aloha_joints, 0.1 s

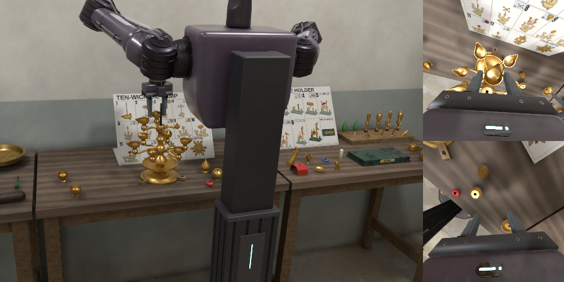R joints 101 38 -126 120 -59 -7 -65, 369 -153 920, 0 1 -100, 79 -61 0, 62. L joints 113 30 -120 104 -68 15 -8, 473 132 1025, 0 0 -100, 20 -98 0, 48. Torso joints 812. Base. Camera -1130 516 1536, 87 -34 -35, -34 -94 6
[1.965, 0.529, -2.094, 1.810, -1.183, 0.254, -0.131, 0.44, 1.765, 0.661, -2.207, 2.091, -1.037, -0.114, -1.136, 0.56, 0.812, 0.000, 0.000, 0.000]

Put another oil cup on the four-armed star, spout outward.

[1.980, 0.531, -2.084, 1.814, -1.197, 0.269, -0.130, 0.44, 1.765, 0.661, -2.207, 2.091, -1.037, -0.114, -1.136, 0.56, 0.812, 0.000, 0.000, 0.000]
